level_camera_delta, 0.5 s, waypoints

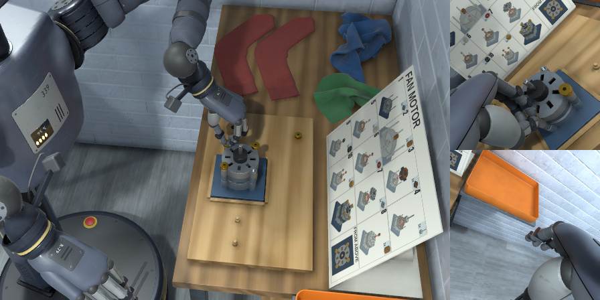R -199 771 355, 0 100 0, 92 0 -38, 96, tips 15 -12 123, 21 106 124, 4 106 125, -13 107 122, -28 104 102. L 5 928 789, 1 100 -1, -95 1 30, 0, tips 22 -40 122, 24 -55 124, 6 -53 124, -10 -42 56, -22 -42 51. Camera 1049, 0 78 63, 100 0 0

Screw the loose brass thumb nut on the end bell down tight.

R502501499500500500500 L498492496500455501510t493510502i500491501m500490502r500502508l501502507
